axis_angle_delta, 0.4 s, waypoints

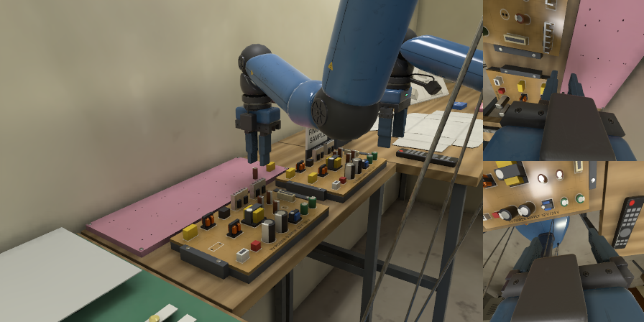R 231 -250 93, 0 0 -100, 0 -100 0, 94. L 453 8 72, -1 1 -100, 100 0 -1, 24. Camera -67 723 382, 59 -74 -34, -79 -61 -4

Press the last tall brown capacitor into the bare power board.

right position: -0.1 0.0 0.0
left position: 3.7 -3.6 -2.1; rotation: -0.87 -0.47 -0.11 0.3
